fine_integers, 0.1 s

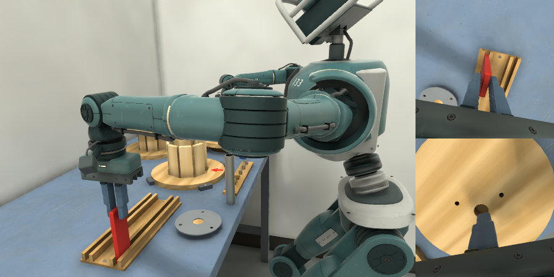R 433 -382 80, 0 0 -100, -47 -88 0, 0. L 446 440 118, 0 0 -100, 100 0 0, 16. Base. Camera 81 905 424, 32 -91 -28, -95 -32 -5
43318,-38215,7965,30451,-7585,-6,0,44594,43984,11842,-22215,-22192,8,1552,0,0,0

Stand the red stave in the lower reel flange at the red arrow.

43305,-38217,7993,30451,-7586,-7,0,44579,43997,11843,-22222,-22193,14,0,-4,3,0
